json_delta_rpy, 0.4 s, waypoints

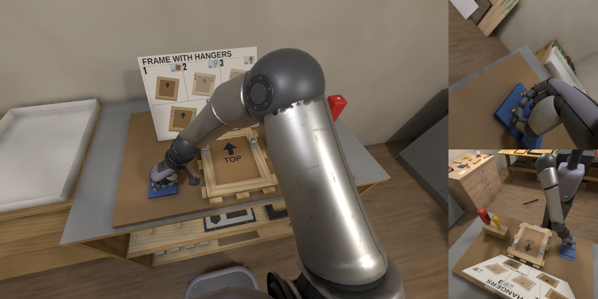R 420 107 51, 0 0 -100, 0 100 0, 0, tips 15 29 91, 16 46 92, 5 36 58, -8 34 51. Base. Head -12 52. Camera 125 -16 578, 60 -13 -79, -21 -98 0

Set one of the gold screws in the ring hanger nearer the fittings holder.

{"arm": {"position": {"x": 20.5, "y": -28.8, "z": 39.0}, "rotation": {"roll": 0.0, "pitch": 0.1, "yaw": 0.0}, "thumb": {"thumb_x": 0.6, "thumb_y": 3.5, "thumb_z": -1.4}, "index": {"index_x": 0.8, "index_y": -3.3, "index_z": -1.3}, "middle": {"middle_x": 0.0, "middle_y": 0.0, "middle_z": -0.1}, "ring": {"ring_x": 0.0, "ring_y": 0.0, "ring_z": 0.6}}, "base": {"forward": -0.1, "left": 0.2, "turn_left": 0.0}}
